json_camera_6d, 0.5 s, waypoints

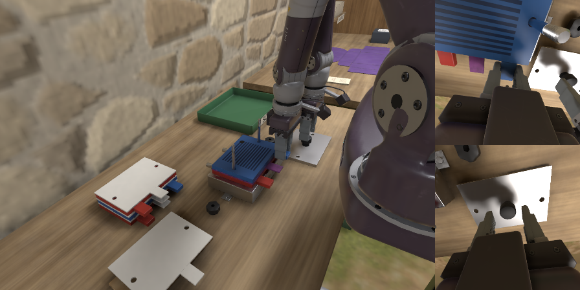R 279 -40 833, 7 83 55, 55 -49 68, 50. L 179 18 734, 6 83 55, 55 -49 68, 25. Base. Camera 1324, -6 -83 -56
{"right": {"position": [0.279, -0.040, 0.833], "rotation": [-0.834, -0.254, 0.489, 0.547, -0.490, 0.678], "gripper": 0.050}, "left": {"position": [0.179, 0.018, 0.734], "rotation": [-0.834, -0.260, 0.487, 0.549, -0.488, 0.679], "gripper": 0.025}, "base": [0.000, 0.000, 0.000]}

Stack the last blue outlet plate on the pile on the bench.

{"right": {"position": [0.279, -0.040, 0.833], "rotation": [-0.834, -0.255, 0.489, 0.547, -0.491, 0.678], "gripper": 0.050}, "left": {"position": [0.174, -0.052, 0.688], "rotation": [-0.834, -0.261, 0.486, 0.549, -0.489, 0.678], "gripper": 0.001}, "base": [0.000, 0.000, 0.000]}
